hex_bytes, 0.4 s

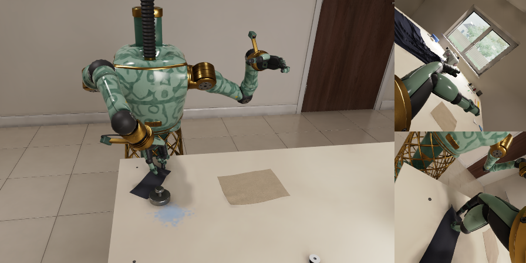R -93 492 710, 17 98 -10, 49 0 87, 10, tips 13 24 104, 12 55 105, 5 36 62. L 203 244 879, -47 -12 -87, -88 -2 48, 81, tips 13 10 103, 18 -89 104, 3 -89 105. Camera 505, 1 47 88, 100 -2 0

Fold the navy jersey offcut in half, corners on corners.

7FD8007EF800800800FFF7FE8298018027D58048008008008008007FF800800800000800800800800800800800800800
